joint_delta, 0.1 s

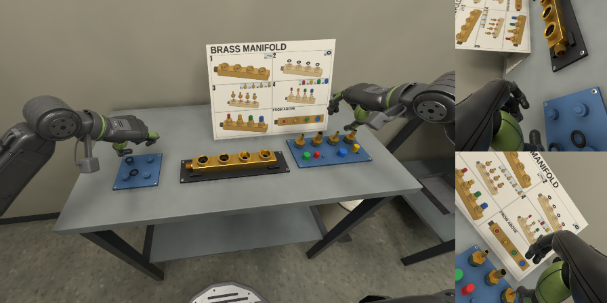R joints 21 75 -1 122 62 -65 15, 478 -372 1026, 32 -11 -94, 92 28 28, 44, tips 15 17 124, 24 76 125, 6 77 125, -10 41 66, -21 39 60. L joints 51 49 -38 113 67 -75 -24, 505 198 949, 31 15 -94, -44 90 0, 22, tips 17 -21 107, 17 -72 108, 6 -43 74, -10 -40 66, -21 -39 59. Torso joints 378. Base. Head -7 47. Camera 101 -11 1346, 67 -8 -74, -12 -99 0

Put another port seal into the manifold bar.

R501500499500500500500501t500500500i500500500m500500500r500499500l501500500 L470545523473528531452501t500500500i500500500m500500500r500500500l500500500 B500500500 E500500
